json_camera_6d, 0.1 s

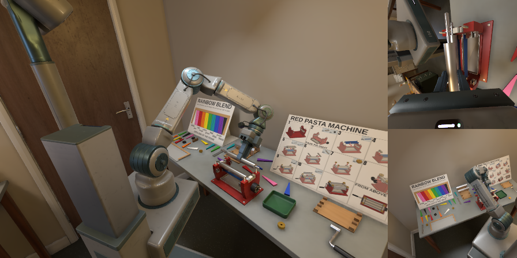R 211 128 779, -45 89 -5, 68 38 63, 24. Base. Camera 1371, -13 -92 -38
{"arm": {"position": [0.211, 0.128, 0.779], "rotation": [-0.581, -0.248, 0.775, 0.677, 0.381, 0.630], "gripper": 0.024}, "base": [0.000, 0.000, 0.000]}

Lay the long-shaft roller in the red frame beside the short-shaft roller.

{"arm": {"position": [0.198, 0.145, 0.797], "rotation": [-0.582, -0.246, 0.775, 0.655, 0.423, 0.626], "gripper": 0.000}, "base": [0.000, 0.000, 0.000]}
